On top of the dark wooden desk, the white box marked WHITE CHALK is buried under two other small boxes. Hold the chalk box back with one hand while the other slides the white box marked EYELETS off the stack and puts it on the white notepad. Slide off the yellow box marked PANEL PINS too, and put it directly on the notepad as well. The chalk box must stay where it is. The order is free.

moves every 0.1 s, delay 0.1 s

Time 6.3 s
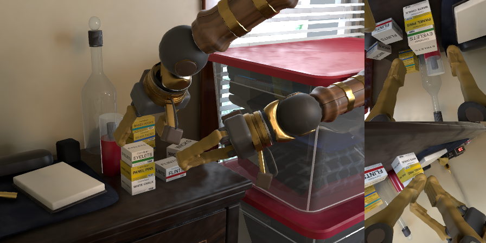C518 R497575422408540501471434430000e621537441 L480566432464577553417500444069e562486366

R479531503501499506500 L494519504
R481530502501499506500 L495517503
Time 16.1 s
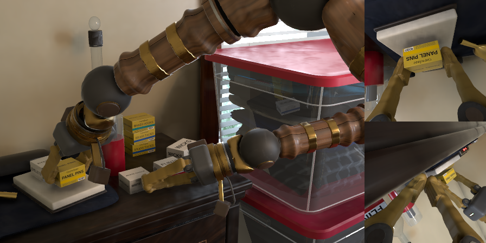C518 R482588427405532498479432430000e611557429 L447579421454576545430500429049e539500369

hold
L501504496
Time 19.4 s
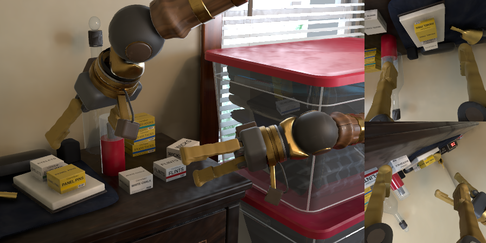C518 R502576417405530499479432430100e625564445 L460558412454577545430500428100e556486364

hold
hold
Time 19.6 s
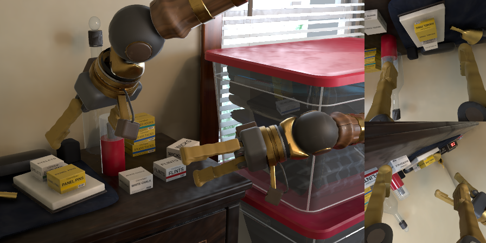C518 R502576417405530499479432430100e625564445 L460558412454577545430500428100e556486364

done
